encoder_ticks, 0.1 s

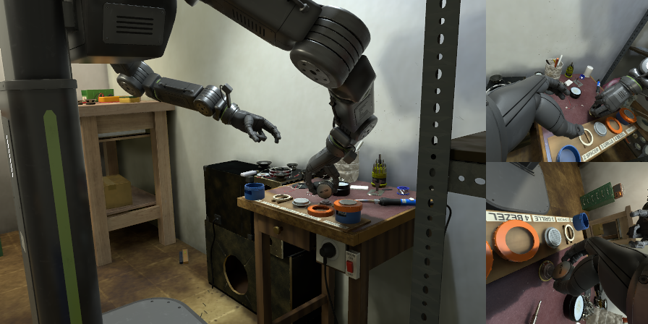R joints 42 46 -73 78 -78 49 64, 473 -190 602, 37 11 -92, -47 88 -8, 35, tips 13 15 104, 20 62 105, 5 62 105, -8 35 47, -18 35 42. L joints 42 42 -84 111 8 -28 116, 431 -21 719, -9 -79 -60, -100 5 9, 59, tips 13 -4 104, 20 -76 105, 6 -76 105, -8 -34 56, -18 -33 50. Torso joints 621. Base. Camera -233 -819 858, 58 79 -19, 80 -60 -4
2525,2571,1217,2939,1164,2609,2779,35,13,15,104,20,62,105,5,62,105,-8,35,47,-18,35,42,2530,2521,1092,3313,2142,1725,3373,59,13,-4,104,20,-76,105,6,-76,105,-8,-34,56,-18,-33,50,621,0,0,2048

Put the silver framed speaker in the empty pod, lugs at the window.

2520,2611,1212,3025,1116,2553,2810,20,15,37,98,19,50,102,4,51,102,-9,36,47,-18,35,42,2560,2515,1071,3303,2165,1726,3390,60,13,-3,104,20,-76,105,6,-76,105,-8,-34,56,-18,-33,51,621,0,0,2048
